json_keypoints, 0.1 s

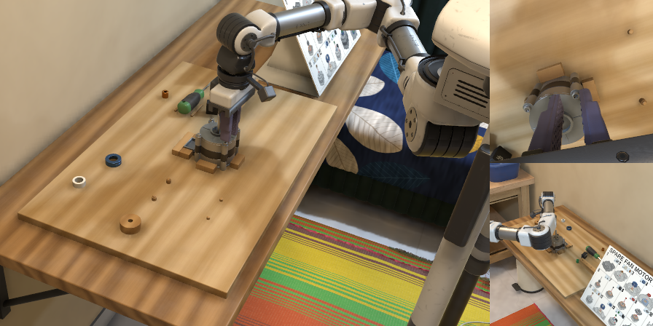R 631 86 115, 0 0 -100, -17 99 0, 20. Base. Camera -33 1008 898, 44 -66 -60, -79 -61 9
{"arm": {"points": [631.5, 85.6, 234.8, 634.5, 66.3, 114.8, 627.7, 105.3, 114.9]}, "base": [0.0, 0.0, 0.000]}

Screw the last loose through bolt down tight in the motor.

{"arm": {"points": [626.5, 69.1, 235.8, 637.9, 53.1, 115.8, 614.4, 85.0, 115.9]}, "base": [0.1, 0.0, 0.000]}
